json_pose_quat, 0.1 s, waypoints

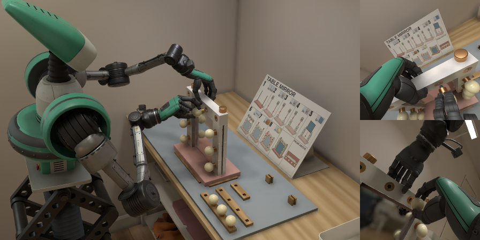R 499 -37 288, 88 -22 -43, 42 -9 90, 26, tips 15 26 124, 24 67 125, 6 67 125, -10 42 56, -22 41 51. L 562 -1 300, 0 -19 -98, -100 -1 0, 30, tips 16 -27 123, 22 -72 126, 4 -73 126, -13 -74 122, -28 -73 109. Base. Camera -106 -1275 1026, 35 80 -49, 91 -41 -2
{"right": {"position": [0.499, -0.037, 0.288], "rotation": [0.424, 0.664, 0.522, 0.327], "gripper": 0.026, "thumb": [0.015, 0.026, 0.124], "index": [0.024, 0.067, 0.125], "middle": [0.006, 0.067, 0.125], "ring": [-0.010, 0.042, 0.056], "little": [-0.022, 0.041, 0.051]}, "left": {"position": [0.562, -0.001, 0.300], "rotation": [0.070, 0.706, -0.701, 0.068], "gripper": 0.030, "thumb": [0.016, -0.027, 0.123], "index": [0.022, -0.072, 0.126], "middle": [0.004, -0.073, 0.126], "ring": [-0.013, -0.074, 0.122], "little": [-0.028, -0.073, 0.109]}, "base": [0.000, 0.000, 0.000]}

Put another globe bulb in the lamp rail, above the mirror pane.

{"right": {"position": [0.501, -0.037, 0.287], "rotation": [0.433, 0.648, 0.519, 0.350], "gripper": 0.012, "thumb": [0.017, 0.048, 0.118], "index": [0.022, 0.055, 0.122], "middle": [0.005, 0.056, 0.121], "little": [-0.021, 0.041, 0.052]}, "left": {"position": [0.563, 0.000, 0.300], "rotation": [0.070, 0.707, -0.700, 0.068], "gripper": 0.016, "thumb": [0.018, -0.058, 0.112], "index": [0.021, -0.056, 0.122], "middle": [0.004, -0.064, 0.124], "ring": [-0.013, -0.072, 0.122], "little": [-0.027, -0.072, 0.109]}}
